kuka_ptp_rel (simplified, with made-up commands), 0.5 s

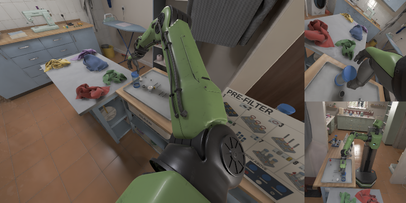R joints -56 141 61 25 144, 644 -478 158, 0 0 -100, 100 -6 0, 71, tips 15 4 124, 24 90 125, 6 89 125, -10 40 66. Torso joints 630. Base. Head -49 48. Camera 101 -59 563, 44 -50 -75, -75 -66 0

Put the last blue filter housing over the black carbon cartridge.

PTP_REL {A1 -3.43, A2 0.52, A3 1.33, A4 -5.32, A5 4.20}
GRIP(71.1)
